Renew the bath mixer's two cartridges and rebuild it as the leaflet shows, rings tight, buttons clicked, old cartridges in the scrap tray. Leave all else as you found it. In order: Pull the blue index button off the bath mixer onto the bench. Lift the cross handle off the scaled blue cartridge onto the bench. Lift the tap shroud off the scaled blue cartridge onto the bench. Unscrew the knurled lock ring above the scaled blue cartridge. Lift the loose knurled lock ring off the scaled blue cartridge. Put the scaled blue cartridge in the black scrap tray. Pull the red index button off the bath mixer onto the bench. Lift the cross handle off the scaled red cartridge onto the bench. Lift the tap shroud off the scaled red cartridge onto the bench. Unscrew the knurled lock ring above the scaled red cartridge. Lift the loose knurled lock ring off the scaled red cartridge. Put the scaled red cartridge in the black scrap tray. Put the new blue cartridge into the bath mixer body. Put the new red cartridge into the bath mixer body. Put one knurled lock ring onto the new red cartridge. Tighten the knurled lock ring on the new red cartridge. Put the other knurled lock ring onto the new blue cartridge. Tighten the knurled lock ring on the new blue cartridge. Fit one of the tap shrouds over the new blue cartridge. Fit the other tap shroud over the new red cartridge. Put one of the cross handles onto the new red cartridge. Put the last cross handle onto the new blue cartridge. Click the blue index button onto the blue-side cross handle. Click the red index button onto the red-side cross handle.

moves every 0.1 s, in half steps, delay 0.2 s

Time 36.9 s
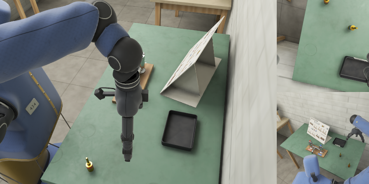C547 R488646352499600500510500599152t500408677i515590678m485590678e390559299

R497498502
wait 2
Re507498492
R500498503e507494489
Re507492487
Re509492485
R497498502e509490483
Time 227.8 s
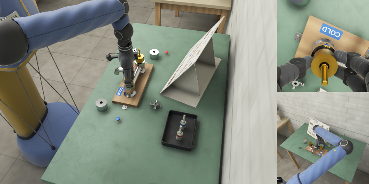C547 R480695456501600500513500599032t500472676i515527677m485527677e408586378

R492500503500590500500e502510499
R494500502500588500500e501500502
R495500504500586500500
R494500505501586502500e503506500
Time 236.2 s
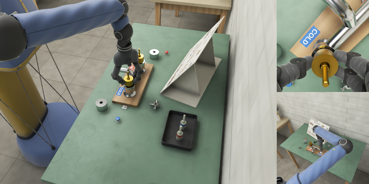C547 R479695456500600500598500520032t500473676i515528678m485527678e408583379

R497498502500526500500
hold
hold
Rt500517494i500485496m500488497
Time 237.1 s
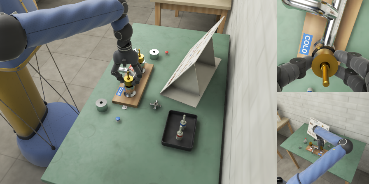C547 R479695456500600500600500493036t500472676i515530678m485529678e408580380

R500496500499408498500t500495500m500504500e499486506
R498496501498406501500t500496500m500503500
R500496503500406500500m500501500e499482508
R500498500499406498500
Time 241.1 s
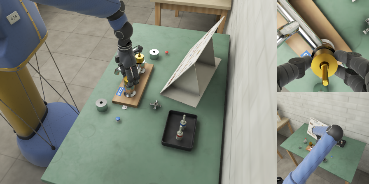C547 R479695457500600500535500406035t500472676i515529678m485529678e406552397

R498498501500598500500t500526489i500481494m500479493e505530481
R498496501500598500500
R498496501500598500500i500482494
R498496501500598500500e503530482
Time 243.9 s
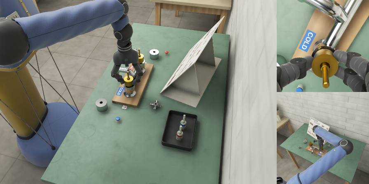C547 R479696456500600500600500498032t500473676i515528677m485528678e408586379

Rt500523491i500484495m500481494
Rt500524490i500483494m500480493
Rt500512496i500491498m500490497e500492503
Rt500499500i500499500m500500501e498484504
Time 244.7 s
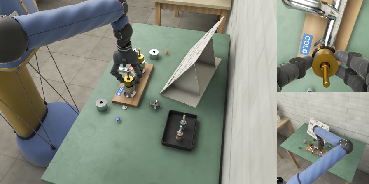C547 R479695456500600500600500492037t500471676i515531678m485530678e408582380

R498496501499412498500i500504500
R500496500499406498500t500497500e499486506
R500496500498408501500i500500501m500501500
R500496500498408501500e499482508
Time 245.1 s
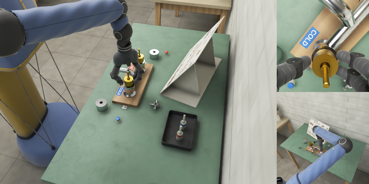C547 R479695456500600500587500550046t500466676i515535678m485534678e407578381

R500498503500406500500t500499501i500499500
R500498503500406500500e498482507
R501496502499408498500
R501496502499408498500
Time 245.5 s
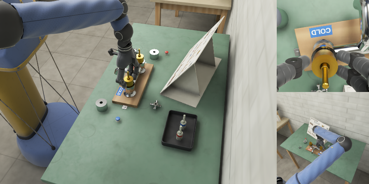C547 R479696456500600500533500595047t500465677i515534678m485534678e407573383

R500496503500412500500e503504500
R500498503500414500500
R500498503500412500500e502488509
R500498503499408498500
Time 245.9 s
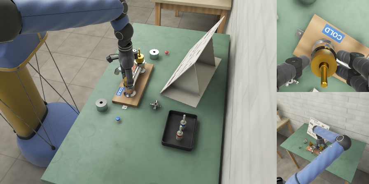C547 R480695456500600500465500594047t500464677i515534678m485534678e407571384

R501494504499408498500
R501496504499408498500e501480514
R500496503499406498500
R498496504498404501500
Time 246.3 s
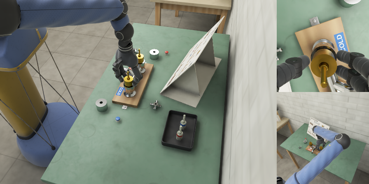C547 R480695456500600500412500548047t500464677i515534678m485534678e407566387

R498496504498404501500e504478518
R498498504500402500500
R497496505499402498500e500478516
R497496505499404498500
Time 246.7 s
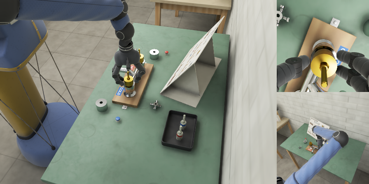C547 R480695456499600500403499476047t500464677i515534678m485534678e407561391

R498496504500404500500e499478518
R498496504500402500500
R495498504500402500500e499476518
R497498502500404500500
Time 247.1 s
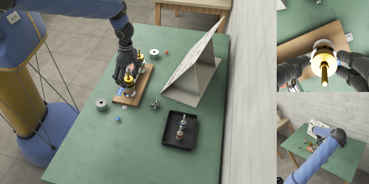C547 R480695457500600500446500416047t500464677i515534678m485534678e407555395

R497496502499404498500
R495498504500402500500e499478521
R496496501500402500500
R497496502500412500500
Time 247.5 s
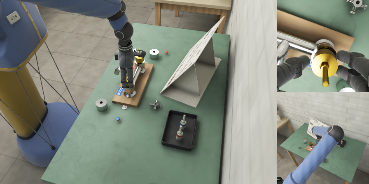C547 R479696457500600500518500402047t500465677i515534678m485534678e406549400

R497496502500448500500
hold
hold
Rt500502500i500499500
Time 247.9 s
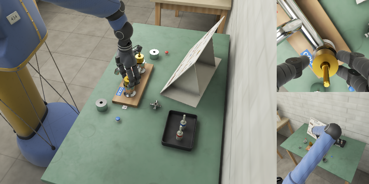C547 R479695457500600500557500418047t500465677i515534678m485534678e406546403

Rt500506500i500495500m500492501
Rm500490501e504516486
R498498501499502498500t500506500i500495500m500495500e504524479
R498498501499510498500t500501500i500499500e504532473
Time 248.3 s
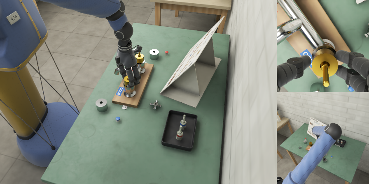C547 R479695457500600500556500417039t500469677i515531678m485530679e406547402

R498498504500544500500t500508497i500495498m500494497e507544467
R500498503501578502500t500516494i500488496m500487496
R501498504500594500500t500521492i500483495m500482495
R501496504500598500500t500523491i500483495m500481494
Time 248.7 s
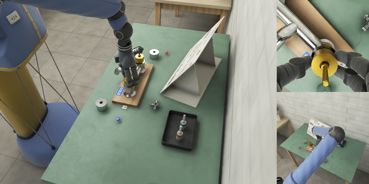C547 R479695457500600500527500404034t500472676i515529677m485528678e406554395

R500496503500598500500t500525490i500481494m500480494e505530483
R501496502500598500500
R501496502500598500500e503528482
R500496500500598500500
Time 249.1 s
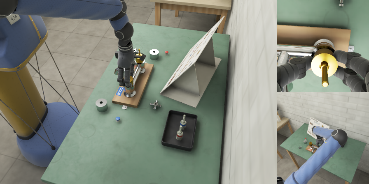C547 R480695457500600500453500411032t500473676i515528677m485527678e407560391

R500496500500596500500e502528483
R498496501502596499500
R497496500502598499500e502530483
R497496500500596500500
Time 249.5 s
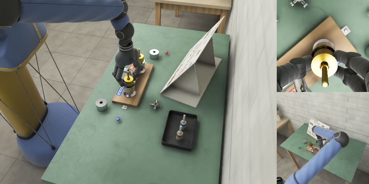C547 R480696457500600500406500467032t500473676i515527677m485527678e407566388

R497496500500594500500e503524488
R497496500500594500500
R494496499500592500500
R494496499500592500500e501524489
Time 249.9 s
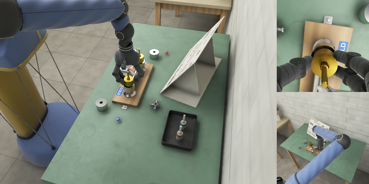C547 R480696456500600500408500539032t500473676i515527677m485527678e408571385

R494496499500594500500
R494496499500594500500e501522492
R493496501500592500500
R494496502500592500500
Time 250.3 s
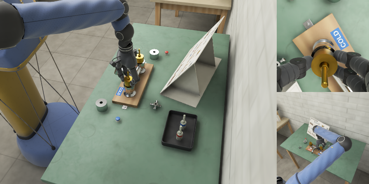C547 R480696456500600500456500590032t500473676i515528677m485527678e408576382

R494496502500592500500e502518493
R494496502500594500500
R494496502500572500500t500522491i500484495m500482494
R494496502500534500500t500525490i500482494m500480493
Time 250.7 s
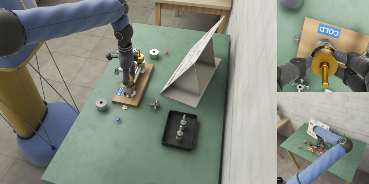C547 R480696455501600500526500597032t500473676i515527677m485527678e408580380

Rm500479493
Rt500524490
hold
R497496502498524501500
R497496502501564502500e504512499
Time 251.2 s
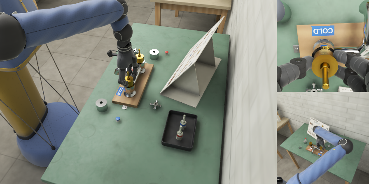C547 R479696456501600500539500592032t500473676i515527677m485528678e407581380

R497496502500576500500
R500496503500546500500m500476492
R504496499500516500500t500523491i500486495m500473491
R505496496
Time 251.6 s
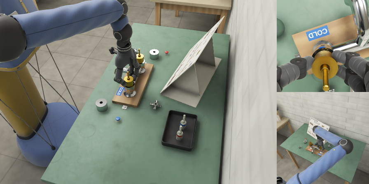C547 R478696457500600500570500572031t500474675i515524677m485531678e408583379

hold
R505496496500516500500e499488506
R503496498500544500500e497460515
R503496498499556498500i500486494m500476492e498454520
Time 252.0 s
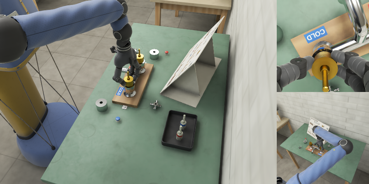C547 R478696457500600501572500570031t500474675i515524677m485531678e408582380

R505496493499538498500
hold
Rt500524490i500488495m500473492
hold
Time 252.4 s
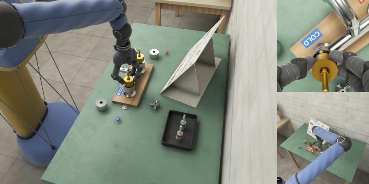C547 R478696458500600500588500548029t500475675i515520676m485532678e408576382

Rt500515495i500493497m500483496
Rt500502500i500499500m500497500
Rt500499500i500501500m500501500
R507496489499502498500t500498500i500502500m500502500
R503492495500498500500t500498500i500500499m500504500e498490504
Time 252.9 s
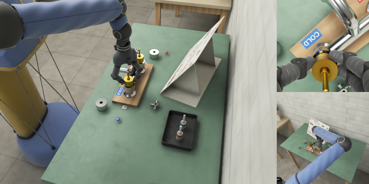C547 R478696457500600500588500548032t500473676i515523677m485533679e407576382

R500476497498496501500t500495499i500505499m500506499e495482504
R499452498497484500500t500485500i500514500m500511500e490476503
R496428501499462498500i500515500m500507500e480460503
R485416497500444500500t500492501m500503500e469448499
